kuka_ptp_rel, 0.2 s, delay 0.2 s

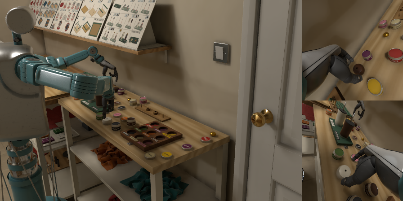R joints 90 73 -100 127 76 -39 16, 412 -214 59, -10 11 -99, 73 68 0, 48, tips 15 3 125, 15 90 125, 6 44 74. L joints 67 29 -35 64 61 -71 -9, 664 240 85, -6 -14 -99, -90 43 0, 35, tips 14 -13 124, 15 -81 126, 6 -44 74. Torso joints 265. Base. Camera -211 -1596 656, 51 79 -34, 83 -55 -4

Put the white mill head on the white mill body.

; hold
